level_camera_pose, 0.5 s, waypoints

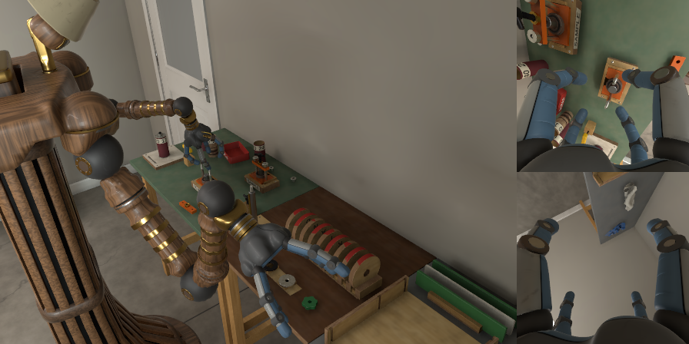R 55 700 671, 66 57 -49, 55 -81 -21, 195, tips 0 -110 179, 109 0 179, 0 109 179, -109 0 179. L -294 958 1769, 23 96 16, 7 15 -99, 102, tips 0 60 179, 52 0 178, 0 -61 179, -52 0 178. Base. Camera 1131, -4 51 86, 100 7 0
R514675418566557451555419479195t500500500i500500500m500500500r500500500 L426739692523596516507515401102t500500500i500500500m500500500r500500500 B500500500

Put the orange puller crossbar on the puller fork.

R514675417566557451555419479195 L414749670510599506422512439095t500497500i505500501m500503500r495500501
